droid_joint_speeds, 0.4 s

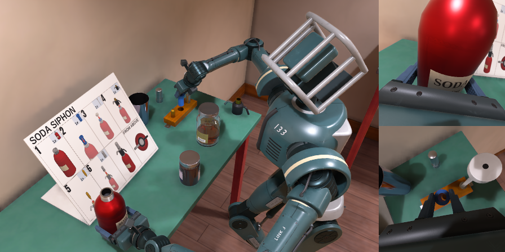R joints 53 84 -55 122 54 -89 -92, 417 -458 953, 34 -42 -84, -78 -63 0, 34. L joints 63 48 -84 81 -143 -8 36, 655 169 918, 76 -63 -18, -64 -77 0, 93. Torso joints 371. Base. Camera 425 846 1914, -3 -75 -66, -100 4 0

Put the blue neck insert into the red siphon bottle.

[0.31, 0.04, 0.33, 0.30, 0.50, -0.15, -0.67, 0.77, -0.02, -0.07, 0.04, 0.42, 0.04, 0.22, -0.13, 0.31, 0.000, 0.000, 0.000, 0.000]
